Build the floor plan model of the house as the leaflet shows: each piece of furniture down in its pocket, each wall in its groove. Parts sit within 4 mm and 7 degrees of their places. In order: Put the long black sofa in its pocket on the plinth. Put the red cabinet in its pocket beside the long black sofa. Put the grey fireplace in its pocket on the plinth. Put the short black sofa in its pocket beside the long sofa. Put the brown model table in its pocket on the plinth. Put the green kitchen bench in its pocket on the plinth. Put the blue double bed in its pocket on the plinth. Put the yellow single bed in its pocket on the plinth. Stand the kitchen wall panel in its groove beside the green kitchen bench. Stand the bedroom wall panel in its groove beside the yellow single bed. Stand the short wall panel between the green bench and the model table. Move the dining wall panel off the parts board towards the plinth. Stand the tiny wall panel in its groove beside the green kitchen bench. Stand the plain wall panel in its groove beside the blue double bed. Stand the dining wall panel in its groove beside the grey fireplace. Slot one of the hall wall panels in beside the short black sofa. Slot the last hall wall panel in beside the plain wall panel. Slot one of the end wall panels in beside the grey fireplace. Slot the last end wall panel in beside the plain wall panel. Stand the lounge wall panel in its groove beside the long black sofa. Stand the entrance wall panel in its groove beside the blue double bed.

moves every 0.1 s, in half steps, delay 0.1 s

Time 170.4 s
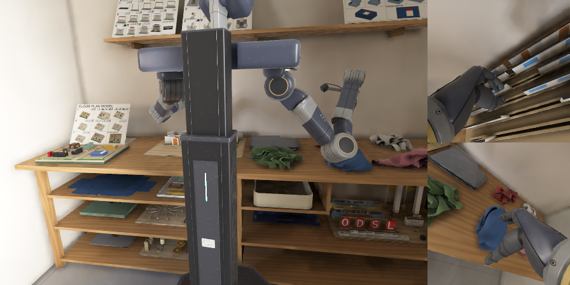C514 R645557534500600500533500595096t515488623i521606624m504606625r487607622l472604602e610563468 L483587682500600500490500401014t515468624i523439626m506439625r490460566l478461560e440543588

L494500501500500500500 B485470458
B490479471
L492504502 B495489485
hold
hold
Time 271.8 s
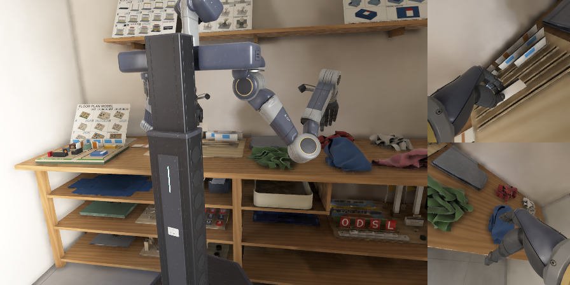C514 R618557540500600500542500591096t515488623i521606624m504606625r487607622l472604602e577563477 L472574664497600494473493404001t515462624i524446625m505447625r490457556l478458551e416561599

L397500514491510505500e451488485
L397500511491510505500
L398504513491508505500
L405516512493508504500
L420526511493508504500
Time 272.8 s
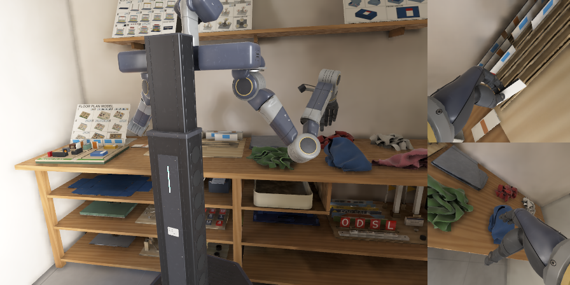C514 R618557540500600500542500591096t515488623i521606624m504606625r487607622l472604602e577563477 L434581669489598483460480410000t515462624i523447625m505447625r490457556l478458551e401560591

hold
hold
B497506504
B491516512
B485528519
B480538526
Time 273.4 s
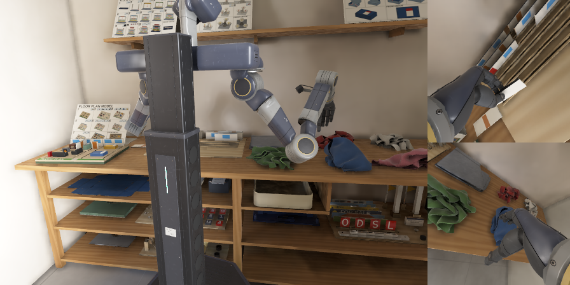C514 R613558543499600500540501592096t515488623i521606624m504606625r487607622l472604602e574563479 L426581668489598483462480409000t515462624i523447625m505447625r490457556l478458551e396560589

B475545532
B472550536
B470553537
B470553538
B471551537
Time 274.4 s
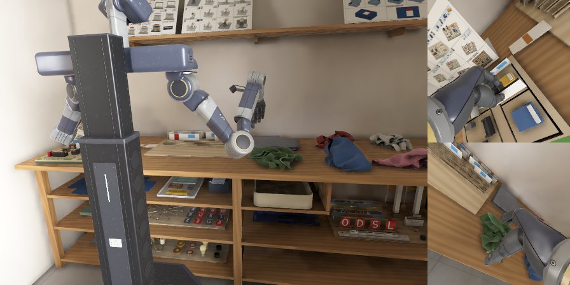C514 R544557565500600500517500599096t515488623i521606624m504606625r487607622l472604602e523563494 L332581641495598481485481403000t515462624i523447625m505447625r490457556l478458551e324560558

hold
hold
hold
hold
hold
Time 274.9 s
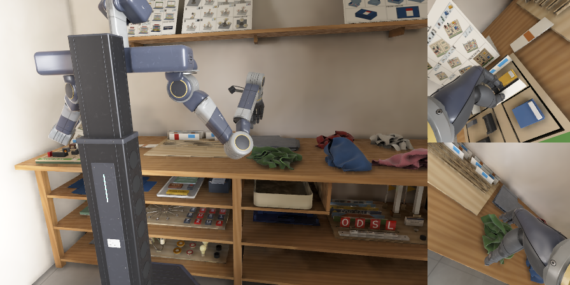C514 R544557566500600500516500599096t515488623i521606624m504606625r487607622l472604602e520563494 L331581641494598481486480403000t515462624i523447625m505447625r490457556l478458551e321560557

hold
hold
hold
L504502500
L507508501502502499500
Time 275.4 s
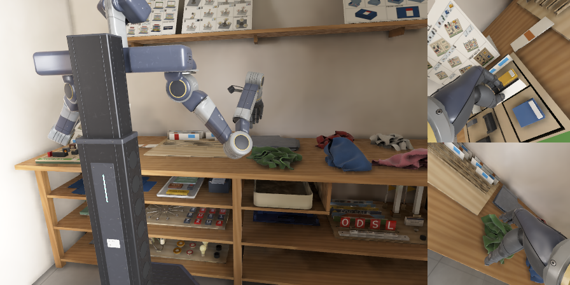C514 R543557566500600500516500599096t515488623i521606624m504606625r487607622l472604602e520563494 L331581640494598481486481403000t515462624i523447625m505447625r490457556l478458551e321560557

L504514500
L502520499
L501532497
L501542497
L499542498
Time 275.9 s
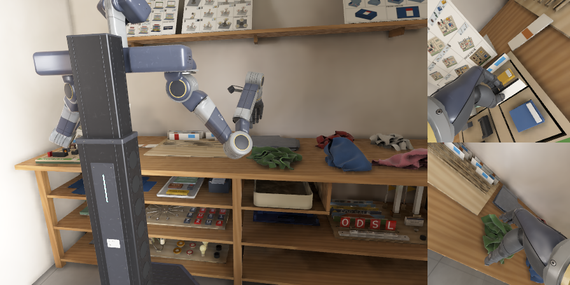C514 R543557566500600500516500599096t515488623i521606624m504606625r487607622l472604602e520563494 L332589641495598482485481403000t515462624i523447625m505447625r490457556l478458551e323563554

L499536498
L499524498t501479492
L499514498
L500506500
L501504502
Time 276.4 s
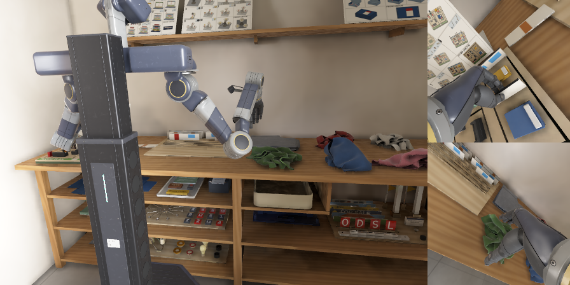C514 R543557566500600500516500599096t515488623i521606624m504606625r487607622l472604602e520563494 L332596641495598482485481403001t514463624i523447625m505447625r490457556l478458551e325565553

L502502504
L500500504
L501498506
L500500504504500500500
L500500496514500497500
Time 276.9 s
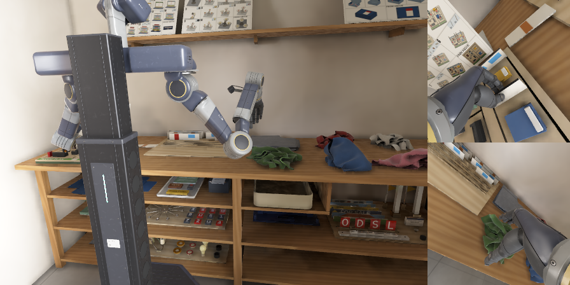C514 R543557566500600500516500599096t515488623i521606624m504606625r487607622l472604602e520563494 L333596642494598482485481403001t514463624i523447625m505447625r490457556l478458551e325565554

L497498486523500497500
L496500480525500496500
L497502477525500496500
L498504483517500498500
L499504489509500500500
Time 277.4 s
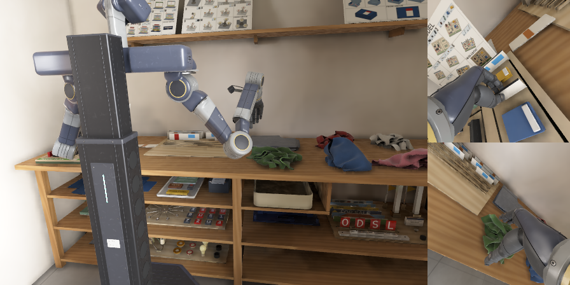C514 R543557566500600500516500599096t515488623i521606624m504606625r487607622l472604602e520563494 L332596639498600502485502401001t514462624i523447625m505447625r490457556l478458551e331573542

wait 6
L499502498
hold
hold
hold
Lt502484494i499508497m500509496
Lt501494498i500503499m500503498e491496500
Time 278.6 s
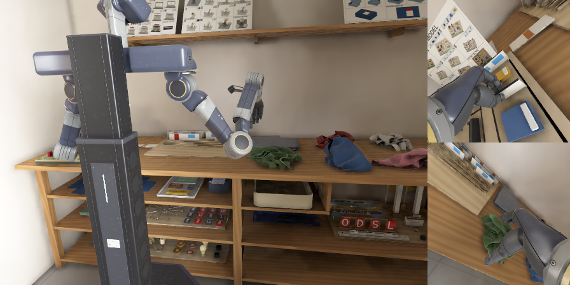C514 R543557566500600500516500599096t515488623i521606624m504606625r487607622l472604602e520563494 L332597638498600505485504401000t514462624i523447625m505447625r490457556l478458551e333575539

Lt500501500i500499500m500499500
Lt500502500i500498500m500498500
Lt500503500i500497500m500497500
L499500498t500504500i500496500m500496500
L497498499500500500500i500495500m500495500r500500503l501502503
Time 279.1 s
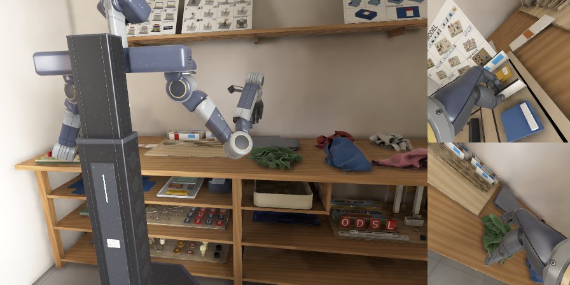C514 R543557566500600500516500599096t515488623i521606624m504606625r487607622l472604602e520563494 L332597638498600504485504401005t514465625i523445625m505445625r490457556l478458551e332574539

Lt501501500m501496500r500501504l500501503
L499498498m501497500r500502507l501502505
Lr500501504l500501503
L499496498r500499503l500500502
L499486498r500500502l500500502
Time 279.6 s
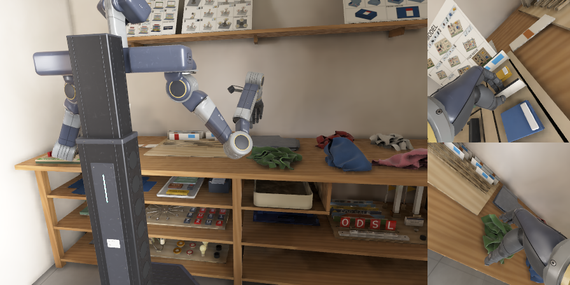C514 R543557566500600500516500599096t515488623i521606624m504606625r487607622l472604602e520563494 L332597638498600504485504401013t515468624i523440625m506439625r490459562l478460556e332574539

L502470499t500504500i500495500m500496500r500500502
L518452509499502498500t500512500i500487500m500487500
L539442518498504496500t500520500i500482500m500482500r500500502l501500501
L564456532t500523500i500478500m500480500l501500501
L583478542499502498500i500484500m500484500r500501501
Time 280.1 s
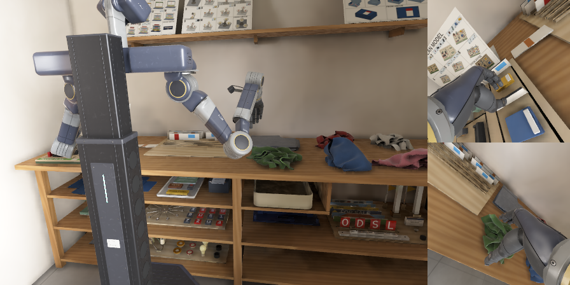C514 R543557566500600500516500599096t515488623i521606624m504606625r487607622l472604602e520563494 L336587641499600504483503401035t515478625i524428625m506428625r490459565l478460558e328571544

L594492545498504496500r500501501l500501501
L594496545498504496500
L592498546498504496500i500499500e513476559
L592498546498504496500e517474559
L591498544500504496500e527474560
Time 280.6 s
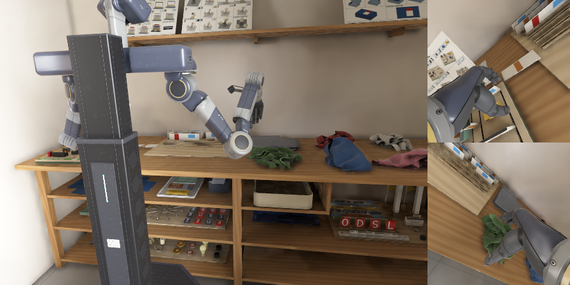C514 R543557566500600500516500599096t515488623i521606624m504606625r487607622l472604602e520563494 L362585653501600501480501402067t515495625i524412625m506412625r490460566l478461559e331565560

L592500546500504496500e534474559
L592502546499504498500e541472560
L591506544499504498500e545472555
L580524539500504496500e545480542
L564540532500504496500
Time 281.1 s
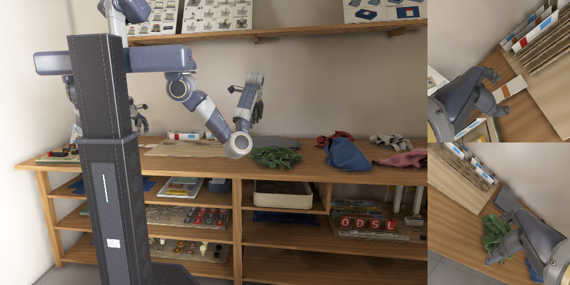C514 R543557566500600500516500599096t515488623i521606624m504606625r487607622l472604602e520563494 L388586666504600499476500403068t515495625i524412625m506412625r490460566l478461559e341557577

L536542517
L512534505
L500520500
hold
hold
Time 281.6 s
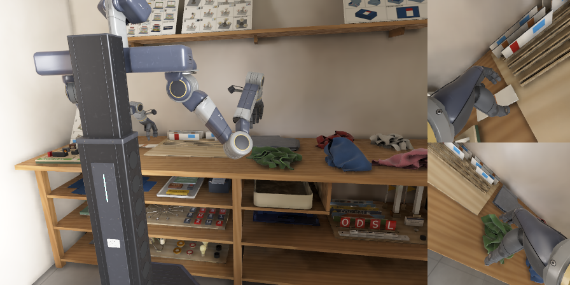C514 R543557566500600500516500599096t515488623i521606624m504606625r487607622l472604602e520563494 L398595671505600498475500403068t515495625i524412625m506412625r490460566l478461559e348557581

hold
hold
hold
L496498497
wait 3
B501504499
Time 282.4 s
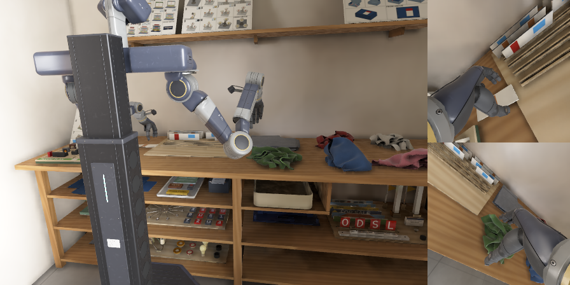C514 R543557566500600500516500599096t515488623i521606624m504606625r487607622l472604602e520563494 L397595671506600498475500403068t515495625i524412625m506412625r490460566l478461559e348557580

B502516498
L496500500499500498500 B504529496
B505533495
B505527496
B502513498
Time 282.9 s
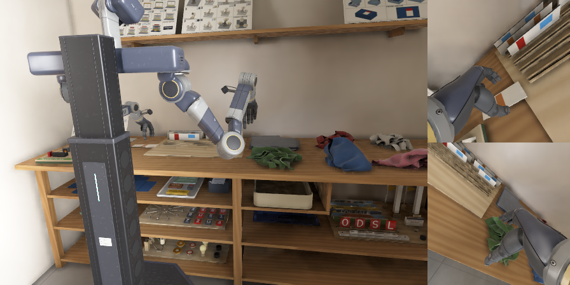C514 R534557568500600500517500599096t515488623i521606624m504606625r487607622l472604602e510563496 L389595674506600498473500404068t515495625i524412625m506412625r490460566l478461559e338557584

hold
hold
hold
hold
hold
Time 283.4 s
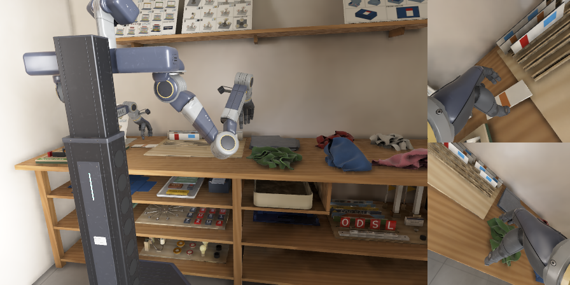C514 R533558567499600500518500598096t515488623i521606624m504606625r487607622l472604602e507563497 L388594675506600498473500404068t515495625i524412625m506412625r490460566l478461559e336557586

hold
hold
hold
hold
L495526498
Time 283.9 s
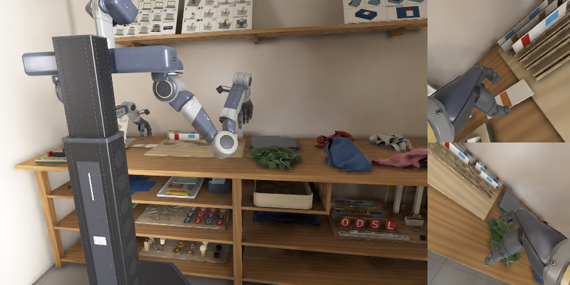C514 R531557568500600500518500598096t515488623i521606624m504606625r487607622l472604602e507563497 L387595676506600498473500404068t515495625i524412625m506412625r490460566l478461559e336557586

L491554500500502500500
L496560500
L502548499
L503534496
L501522497
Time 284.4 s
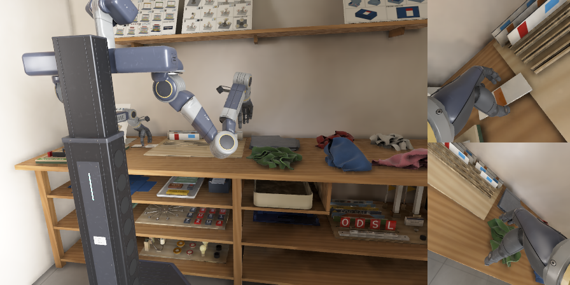C514 R531557568500600500518500598096t515488623i521606624m504606625r487607622l472604602e507563497 L387608676506600497472499404068t515495625i524412625m506412625r490460566l478461559e338560583

hold
hold
Lt500496500i500505500m500504500
Lm500505500
Lt500496500i500505500
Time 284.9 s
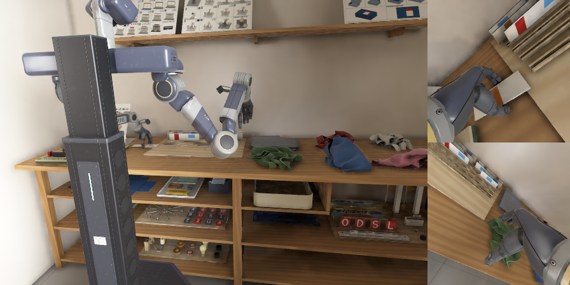C514 R531557568500600500518500598096t515488623i521606624m504606625r487607622l472604602e507563497 L387610676506600498472500404064t515493625i524414625m506413625r490460566l478461559e338561583

Lt500496500i500505500m500505500
Lt500496500i500505500m500505500
Lt500496500i500505500m500505500
Lt500496500i500505500m500505500
Lt500501500i500499500m500505500
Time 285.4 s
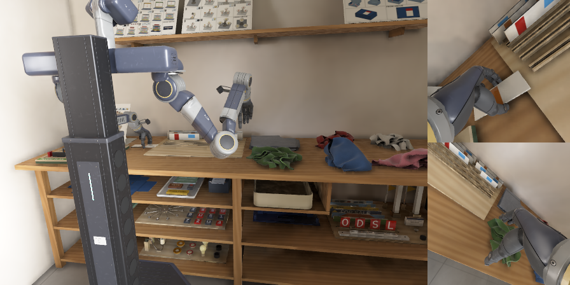C514 R531557568500600500518500598096t515488623i521606624m504606625r487607622l472604602e507563497 L387610676506600498472500404053t515489625i524421625m506420625r490460566l478461559e338561583

Li500499500
Lt500496500i500502500m500501500
Lt501489499i500506499m500502499r500500497l501499498
Lt501483498i499508499m500505499
Lr500500497l501499497
Lt500484498i499509499m500507499r500500497
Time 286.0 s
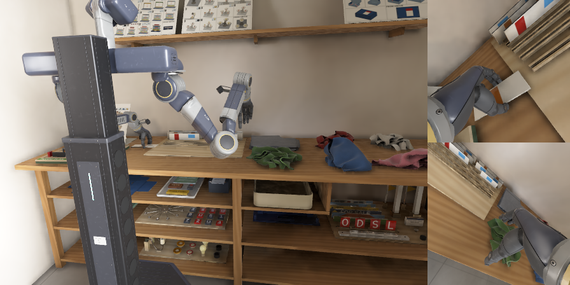C514 R531557568500600500518500598096t515488623i521606624m504606625r487607622l472604602e507563497 L387610676506600498472500404050t515487624i524422625m506422625r490460564l479460558e338561583

Lr500500497l501500498
Lt501485498r500500497l500500498
hold
L498498496r500499497l500500498
L502484492
L508470485503500501500r500499497l500499498
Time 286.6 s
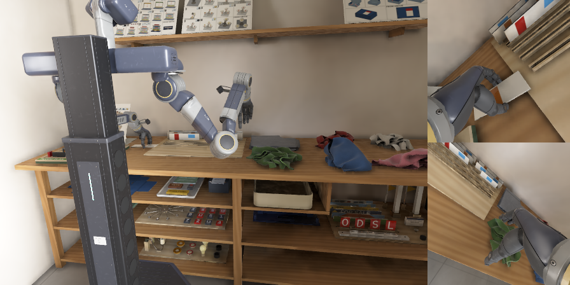C514 R531557568500600500518500598096t515488623i521606624m504606625r487607622l472604602e507563497 L387610676506600498472500404050t515487624i524422625m506422625r490460560l479460554e338561583

L515464472
L524468460503498501500
L532472449504496500500r500499499l500499499
L536478440504496500500e498522474
L541482436505498502500
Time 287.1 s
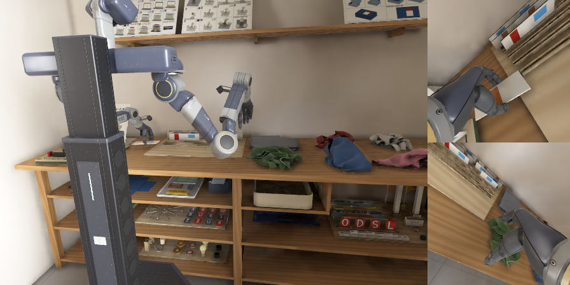C514 R531557568500600500518500598096t515488623i521606624m504606625r487607622l472604602e507563497 L392601667506600501474502404050t515487624i524422625m506422625r490459557l478459552e337565578

L545486431504498503500r499499499
L547492426503498501500
L548496425504498500500
L548500425505498502500
L546504428505498502500
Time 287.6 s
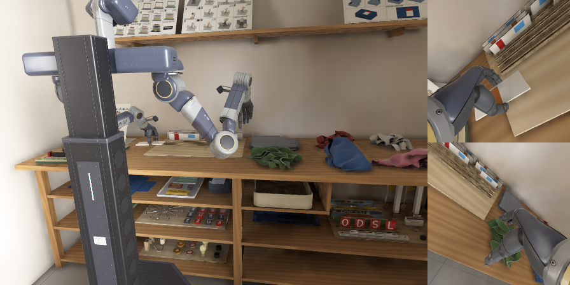C514 R531557568500600500518500598096t515488623i521606624m504606625r487607622l472604602e507563497 L406598646504600507477508403050t515487624i524422625m506422625r489457556l478458551e341573567

L542508435503498501500e515514476
L536512440503496501500e512512480
L531518447504496500500
L527524456504498500500
L520526469503500501500
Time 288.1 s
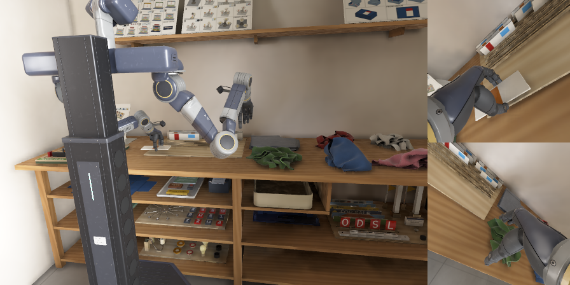C514 R531557568500600500518500598096t515488623i521606624m504606625r487607622l472604602e507563497 L416601631503599511480511403050t515487624i524422625m506422625r489457556l478458551e344577561

L510530481
L502524492
L500516496
L497508499
L497504499t501489499i500506500m500506499
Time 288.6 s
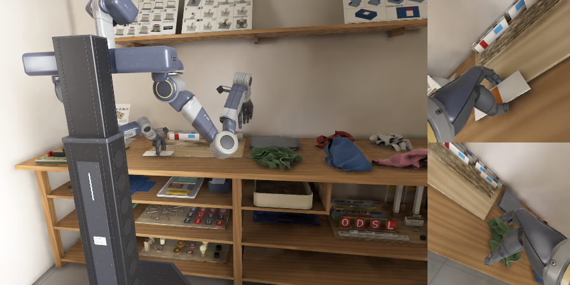C514 R531557568500600500518500598096t515488623i521606624m504606625r487607622l472604602e507563497 L419608626503599512480512403050t515487624i524422625m506422625r489457556l478458551e345579556

Lt500496500i500502500m500502500
Lt500501500i500499500m500499500
Lt500502500i500498500m500497500
Lt500503500i500496500m500496500
Lt500504500i500496500m500495500
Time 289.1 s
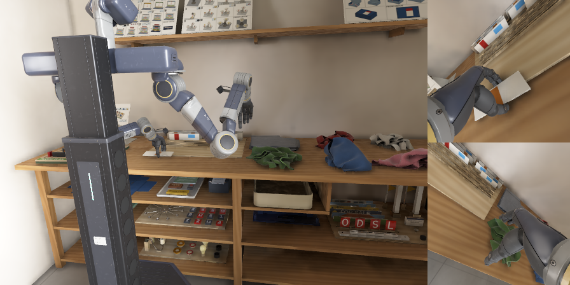C514 R531557568500600500518500598096t515488623i521606624m504606625r487607622l472604602e507563497 L419608626503599512479512403054t515489624i524420625m506420625r489457556l478458551e345579556

Lt500507500i500494500m500492500r500500503l501502502
Lt500507500m500494500r500501504l500501503
Lt500507500m500497500r501502507l501502506
Lt500506500r500501504
Lr500499503l500500503
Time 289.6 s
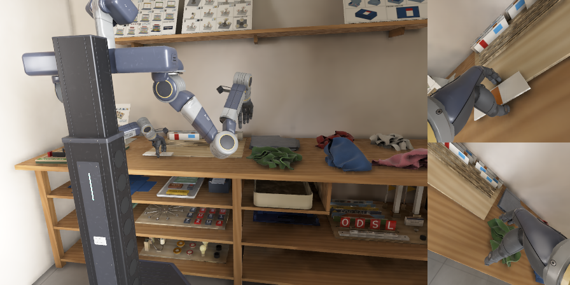C514 R531557568500600500518500598096t515488623i521606624m504606625r487607622l472604602e507563497 L419608626503599512480512403064t515493624i524414626m506413625r490459562l478460556e345579556

Lt500505500r500500502l500500502
Lr500500502
hold
Lr500500501l501500501
Lr500501501
L499490498500498500500
L497478499498498501500t500499500i500504500m500504501r500501501
L485470510488500504500t500489500i500505500m500505500
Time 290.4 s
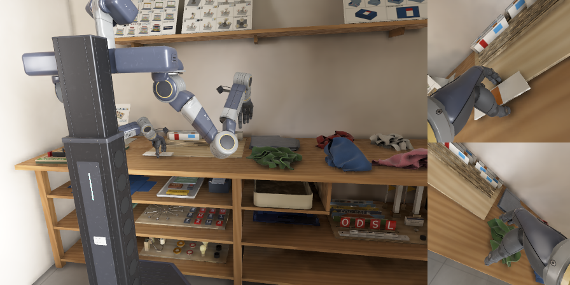C514 R531557568500600500518500598096t515488623i521606624m504606625r487607622l472604602e507563497 L419608626503599511480512403069t515497625i524414626m506413625r490460565l479461559e345579557

L476472519478500505500m500505500
L482482514484500504500t500491500i500505500m500505500
Lt500497500m500504500
Li500501500m500501500
Lt500494499i499503499m500503499r500500499l500500499
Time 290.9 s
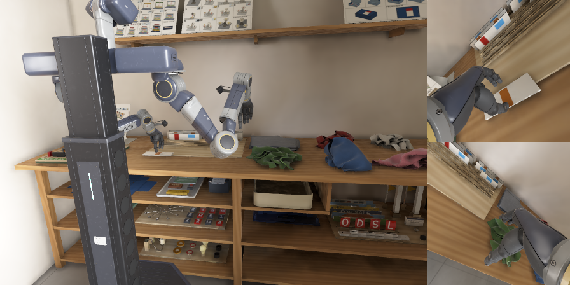C514 R531557568500600500518500598096t515488623i521606624m504606625r487607622l472604602e507563497 L416603629499600500480500402050t515486625i524421626m506420625r490460566l479461559e346575565

L497500499t500499500i500501500m500501500r500499500l500501500
L496510502499502498500t500495500i500503500m500504500r500500499l500500499
L495518503t500502500i500499500m500500501r500500501l500500501
L496516500499502498500i500499500m500499500
L496512497
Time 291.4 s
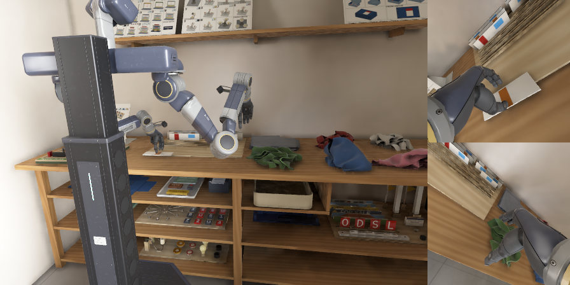C514 R531557568500600500518500598096t515488623i521606624m504606625r487607622l472604602e507563497 L416605629500600500479500402044t515482624i524423625m506423625r490460565l479461559e345576564

L496508497502500499500
L498508496506500499500
L498506496510500497500
L497504495512500498500t500499500e492508477
L498500496510500497500t500495500i500502500m500502500r500500499l501500499
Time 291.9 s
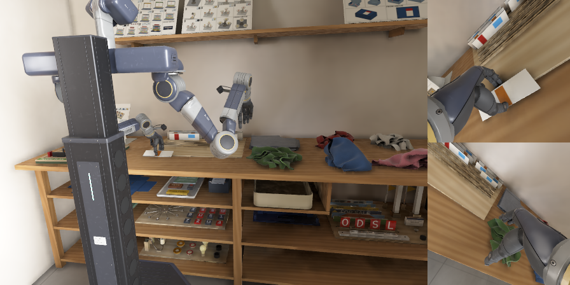C514 R531557568500600500518500598096t515488623i521606624m504606625r487607622l472604602e507563497 L416607629501600503479504402048t515485624i524422625m506421625r490460566l478461560e345578560

Lt500496500i500503500m500503500l501500500
Li500502500m500501500
L498500501t500494500i500503500m500503500r500499498l500500498
Lt500493499i500503499m500503499r500500497
Lt500494500i500503500m500503500r500500497l500500497
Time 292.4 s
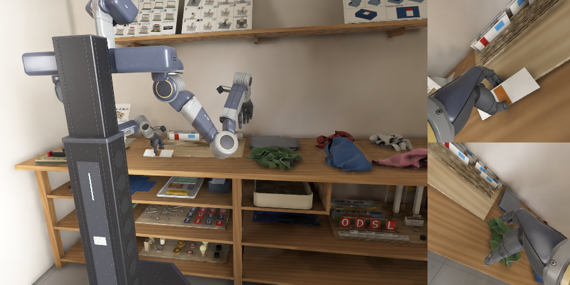C514 R531557568500600500518500598096t515488623i521606624m504606625r487607622l472604602e507563497 L416608629503600508479508403040t515481624i524425625m506425625r490459565l479461559e344578558

Lt500494499i500503500m500503500r500500497l501500497
L498498501498500501500t500496499r500500497
L497498499t500495499i500502500m500502500r500500497l500499498
L496498497i500502500m500502500r500499498l500499498
L497500495498500501500t500495500i500502500m500502500r500499498
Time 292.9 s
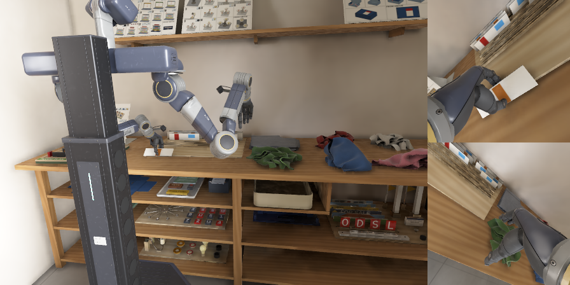C514 R531557568500600500518500598096t515488623i521606624m504606625r487607622l472604602e507563497 L416607629502600507479507403033t515477624i524429625m506428625r490460561l479461555e344578559

L497500495t500496500l500499499
L497498495497500499500t500496500i500502500m500502500r499499499l500499499
L496498493t500495499i500503499m500503499r499499499
L496498493498500501500t500495499i500503499
L498498492496500502500i500503500m500503500r500499499l500500499
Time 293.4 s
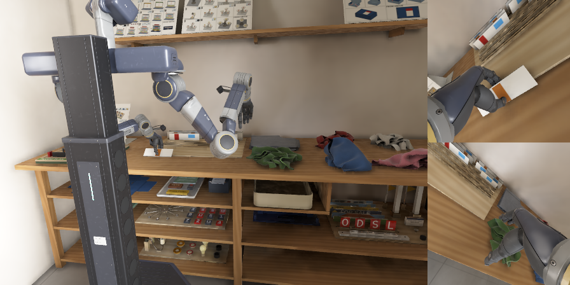C514 R531557568500600500518500598096t515488623i521606624m504606625r487607622l472604602e507563497 L415607627502600505479505402024t515471623i524432625m506432624r490458558l478459553e344578558

L499498494496500500500
L497498495496500500500i500502500
L497500495t500498500i499503500m500502500
L497498495496500502500t500497500
L496490493i500503500
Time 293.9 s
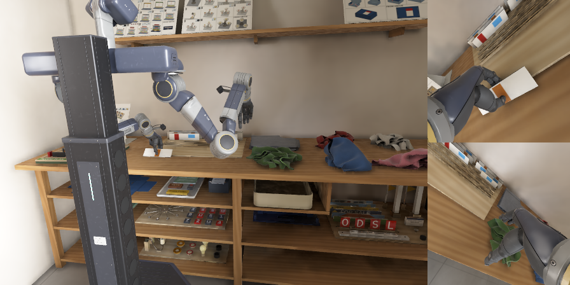C514 R531557568500600500518500598096t515488623i521606624m504606625r487607622l472604602e507563497 L415607626501600501479501402019t515469623i524434625m506435625r490458558l478459552e344578559

L496484493t500497500i500503500m500502500
L496480493t500497500
L498478492i500502500m500502500
L498480492t500504501i501500500m500500501r500502509l501502508
L497482495r500502506l501502505
